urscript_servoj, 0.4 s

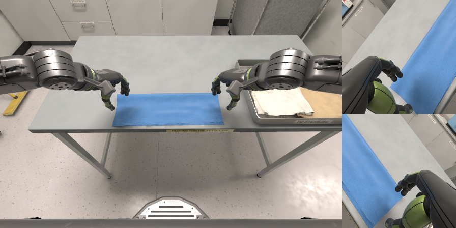R joints 102 59 -108 126 61 -53 53, 445 -170 912, 1 1 -100, 91 42 1, 56, tips 15 11 125, 24 82 125, 6 82 125, -10 40 66, -21 39 60. L joints 102 60 -109 125 61 -53 53, 445 174 909, 0 0 -100, -91 41 0, 55, tips 15 -12 125, 24 -82 125, 6 -82 125, -10 -40 66, -21 -39 59. Torso joints 370. Base. Head 0 55. Camera 94 0 1328, 57 0 -82, 0 -100 0
servoj([1.7775, 1.0373, -1.8924, 2.1940, 1.0602, -0.9299, 0.9165]) # right
rq_move(108) # right
set_thumb([0.015, 0.011, 0.125]) # right
set_index([0.024, 0.082, 0.125]) # right
set_middle([0.006, 0.082, 0.125]) # right
set_ring([-0.010, 0.040, 0.066]) # right
set_little([-0.021, 0.039, 0.060]) # right
servoj([1.7775, 1.0390, -1.9002, 2.1879, 1.0625, -0.9329, 0.9185]) # left
rq_move(108) # left
set_thumb([0.015, -0.012, 0.125]) # left
set_index([0.024, -0.082, 0.125]) # left
set_middle([0.006, -0.082, 0.125]) # left
set_ring([-0.010, -0.040, 0.066]) # left
set_little([-0.021, -0.039, 0.059]) # left
set_torso([0.370])
set_base([0.000, 0.000, 0.0000])
set_head([0.0003, 0.9607])

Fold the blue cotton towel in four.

servoj([1.7668, 0.9328, -1.8849, 2.0384, 1.2593, -0.7932, 0.5689]) # right
rq_move(107) # right
set_ring([-0.010, 0.040, 0.067]) # right
set_little([-0.020, 0.039, 0.060]) # right
servoj([1.7696, 0.9809, -1.8948, 2.1518, 1.1897, -0.8262, 0.6593]) # left
rq_move(107) # left
set_index([0.023, -0.083, 0.125]) # left
set_middle([0.007, -0.082, 0.125]) # left
set_little([-0.022, -0.039, 0.059]) # left
